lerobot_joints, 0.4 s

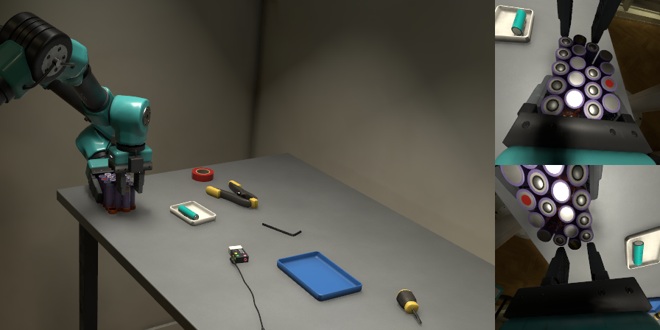R joints -24 54 87 -24 50 -41, 677 -2 73, 0 0 -100, 99 -15 0, 32. L joints 2 60 73 47 68 55, 681 83 23, -14 -89 -44, -99 15 1, 74. Camera -180 -1560 820, 58 74 -35, 80 -59 7
{"right_j1.pos": -23.7, "right_j2.pos": 54.2, "right_j3.pos": 86.7, "right_j4.pos": -23.8, "right_j5.pos": 50.1, "right_j6.pos": -40.6, "right_grip.pos": 35, "left_j1.pos": 1.6, "left_j2.pos": 60.3, "left_j3.pos": 72.9, "left_j4.pos": 47.2, "left_j5.pos": 68.1, "left_j6.pos": 54.9, "left_grip.pos": 79}

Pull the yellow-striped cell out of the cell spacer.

{"right_j1.pos": -23.4, "right_j2.pos": 55.7, "right_j3.pos": 87.1, "right_j4.pos": -24.6, "right_j5.pos": 48.2, "right_j6.pos": -39.9, "right_grip.pos": 30, "left_j1.pos": 1.6, "left_j2.pos": 61.0, "left_j3.pos": 73.1, "left_j4.pos": 47.1, "left_j5.pos": 66.5, "left_j6.pos": 54.3, "left_grip.pos": 64}
